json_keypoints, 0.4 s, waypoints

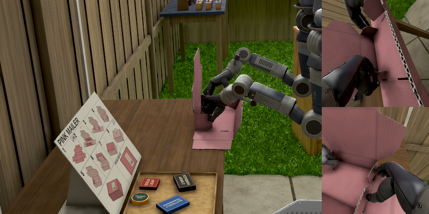R 475 -137 832, 1 57 -82, 100 -2 0, 70, tips 15 4 124, 21 88 126, 4 89 125, -12 90 122, -28 92 108. L 513 86 818, 55 21 -81, -37 93 -2, 0, tips 16 -39 106, 19 -53 107, 7 -45 62, -10 -43 56, -22 -42 51. Base. Camera 390 1927 1595, 16 -92 -36, -99 -14 -7
{"right": {"points": [474.2, -205.7, 930.1, 430.6, -136.3, 831.6, 520.1, -137.9, 831.6], "thumb": [14.8, 4.1, 124.4], "index": [20.6, 88.1, 126.0], "middle": [4.2, 89.2, 125.2], "ring": [-12.4, 89.7, 121.7], "little": [-27.6, 91.6, 108.4]}, "left": {"points": [447.5, 61.3, 915.1, 509.6, 95.2, 817.6, 517.0, 76.6, 817.9], "thumb": [16.5, -38.6, 105.8], "index": [19.2, -52.7, 106.6], "middle": [6.6, -45.2, 62.1], "ring": [-10.5, -43.1, 55.5], "little": [-22.0, -41.8, 50.9]}, "base": [0.0, 0.0, 0.000]}

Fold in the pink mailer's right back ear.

{"right": {"points": [475.0, -179.8, 929.0, 426.0, -110.4, 830.6, 526.1, -111.9, 830.7], "thumb": [15.4, -1.8, 124.4], "index": [21.9, 95.0, 125.0], "middle": [4.2, 93.5, 125.2], "ring": [-12.5, 94.0, 121.7], "little": [-27.6, 95.6, 107.4]}, "left": {"points": [447.7, 62.1, 906.3, 509.3, 96.0, 808.5, 516.7, 77.4, 808.8], "thumb": [20.6, -58.7, 91.5], "index": [23.4, -36.1, 94.1], "middle": [6.5, -44.7, 63.4], "ring": [-10.7, -43.4, 55.1], "little": [-21.6, -41.8, 51.0]}, "base": [-0.1, 0.0, 0.000]}
